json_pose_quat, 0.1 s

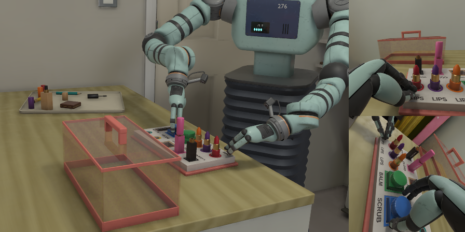R 586 -128 848, 0 -1 -100, 95 31 0, 48, tips 13 9 105, 20 70 106, 5 70 105. L 669 56 840, 8 -74 -67, -96 12 -25, 0, tips 10 -34 103, 18 -38 104, 3 -42 105. Base. Camera 1614 346 1195, -87 -41 -27, -43 90 4
{"right": {"position": [0.586, -0.128, 0.848], "rotation": [0.003, 0.587, 0.810, -0.003], "gripper": 0.048, "thumb": [0.013, 0.009, 0.105], "index": [0.020, 0.070, 0.106], "middle": [0.005, 0.070, 0.105]}, "left": {"position": [0.669, 0.056, 0.840], "rotation": [0.218, 0.565, -0.717, 0.346], "gripper": 0.000, "thumb": [0.010, -0.034, 0.103], "index": [0.018, -0.038, 0.104], "middle": [0.003, -0.042, 0.105]}, "base": [0.000, 0.000, 0.000]}

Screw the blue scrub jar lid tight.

{"right": {"position": [0.587, -0.128, 0.848], "rotation": [0.000, 0.588, 0.809, -0.001]}, "left": {"position": [0.668, 0.056, 0.834], "rotation": [0.220, 0.566, -0.717, 0.342], "thumb": [0.011, -0.036, 0.103], "index": [0.019, -0.040, 0.104], "middle": [0.003, -0.041, 0.104]}}
